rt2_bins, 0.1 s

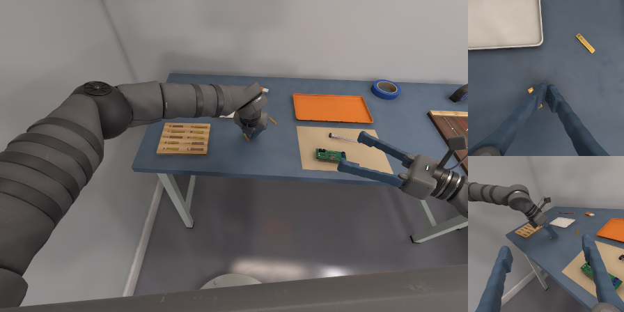R 393 -332 187, 69 70 -18, 69 -71 -14, 124. L 622 -116 15, 35 -14 -93, -37 -93 0, 0. Camera 93 -6 617, 58 -5 -81, -8 -100 0

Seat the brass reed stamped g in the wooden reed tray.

0 128 128 128 128 128 128 0 128 127 132 128 128 128 255
